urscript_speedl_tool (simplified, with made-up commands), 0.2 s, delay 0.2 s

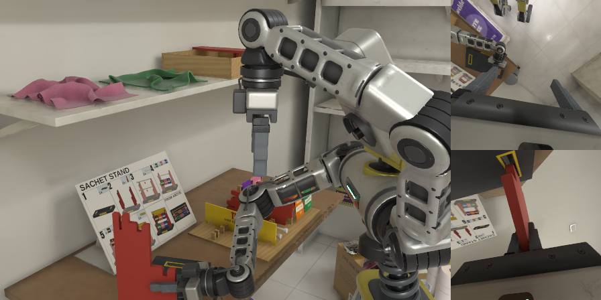R -158 628 875, -96 20 20, -21 0 -98, 12. L 59 231 682, 0 100 0, -4 0 -100, 110. Base. Camera 774, 0 31 95, 100 -1 0

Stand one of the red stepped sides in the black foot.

right: speedl(in_tool([0.056, 0.000, 0.012, 0.00, 0.00, 0.00]), a=5)
right: rq_move(255)
left: speedl(in_tool([0.000, 0.000, 0.000, 0.00, 0.00, 0.00]), a=5)
left: rq_move(0)
set_base([0.000, 0.000, 0.00])
